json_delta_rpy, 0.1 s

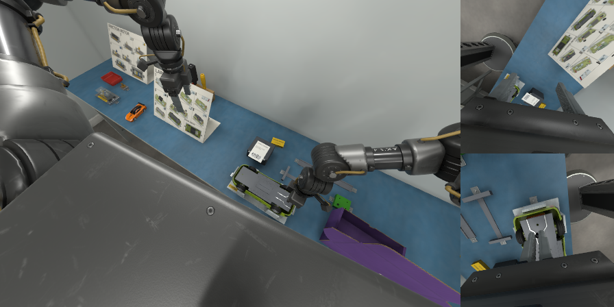R 362 -127 966, 0 -1 -100, -99 13 0, 8. L 430 383 1219, 0 0 -100, 95 30 0, 80. Base. Camera 109 32 1616, 44 22 -87, 45 -89 0

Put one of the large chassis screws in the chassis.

{"right": {"position": {"x": -0.1, "y": 0.2, "z": -1.0}, "rotation": {"roll": 0.2, "pitch": 0.1, "yaw": 0.2}, "grip": 0.00}}
